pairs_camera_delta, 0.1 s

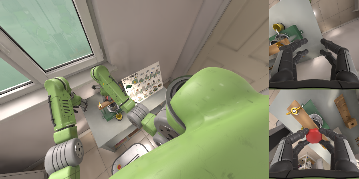R -189 62 725, 0 59 80, 2 -80 59, 26, tips 19 -21 146, 18 21 146, -18 20 146, -18 -21 146. L -374 133 666, 0 60 80, -98 14 -11, 35, tips 19 25 146, 18 -26 146, -18 -25 146, -18 26 146. Base. Camera 851, 0 -59 -81

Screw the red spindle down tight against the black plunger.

R: position x=+0 y=-1 z=-2 rotation rx=+0.0 ry=-1.5 rz=-2.0 grip=+1 thumb thumb_x=+0 thumb_y=-1 thumb_z=+0 index index_x=+0 index_y=+1 index_z=+0 middle middle_x=+0 middle_y=+1 middle_z=+0 ring ring_x=+0 ring_y=-1 ring_z=+0 | L: position x=+0 y=+0 z=-1 grip=+1 thumb thumb_x=+0 thumb_y=+0 thumb_z=+0 index index_x=+0 index_y=-1 index_z=+0 middle middle_x=+0 middle_y=+0 middle_z=+0 ring ring_x=+0 ring_y=+1 ring_z=+0 | base forward=+0 left=+0 turn_left=+0.0
